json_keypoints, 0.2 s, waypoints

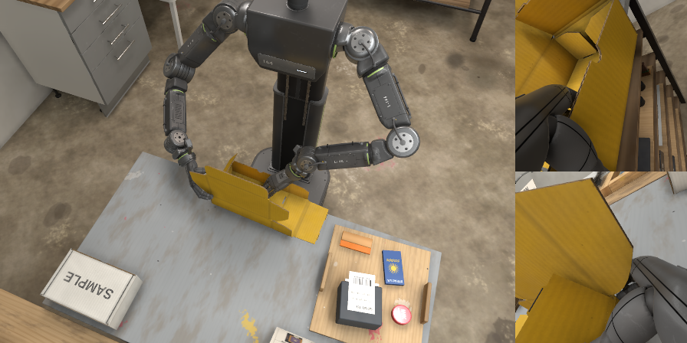R 487 -119 953, -12 94 -31, 97 3 -26, 67, tips 11 -1 104, 18 78 105, 3 80 105, -11 81 102, -23 80 90. L 379 67 874, -1 -3 -100, -60 80 -2, 81, tips 13 6 103, 18 -89 104, 4 -89 105, -10 -90 102, -23 -87 86. Base. Camera 1042 276 2109, -49 -20 -85, -37 93 -1
{"right": {"points": [501.0, -232.1, 991.1, 445.0, -120.5, 964.5, 529.2, -117.6, 942.2], "thumb": [11.4, -0.8, 104.1], "index": [18.1, 78.0, 105.0], "middle": [3.4, 79.8, 105.2], "ring": [-10.9, 81.2, 102.2], "little": [-23.1, 80.2, 89.7]}, "left": {"points": [380.4, 71.1, 993.5, 349.3, 107.7, 872.6, 409.7, 27.2, 874.6], "thumb": [13.0, 6.3, 103.2], "index": [17.5, -89.4, 104.1], "middle": [3.7, -89.0, 105.0], "ring": [-10.2, -89.9, 102.2], "little": [-23.5, -86.6, 86.4]}, "base": [0.0, 0.0, 0.000]}

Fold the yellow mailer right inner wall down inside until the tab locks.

{"right": {"points": [482.9, -224.1, 987.7, 447.1, -106.0, 957.3, 528.2, -116.4, 937.5], "thumb": [14.6, 1.2, 104.7], "index": [17.1, 78.0, 105.0], "middle": [3.4, 77.8, 105.2], "ring": [-10.8, 78.6, 102.3], "little": [-23.1, 80.3, 90.1]}, "left": {"points": [382.1, 69.4, 985.7, 347.6, 109.0, 866.6, 407.7, 28.3, 864.9], "thumb": [14.1, 6.3, 103.2], "index": [17.5, -89.6, 104.1], "middle": [4.8, -85.2, 107.0], "ring": [-10.0, -89.9, 102.3], "little": [-23.2, -87.0, 86.1]}}
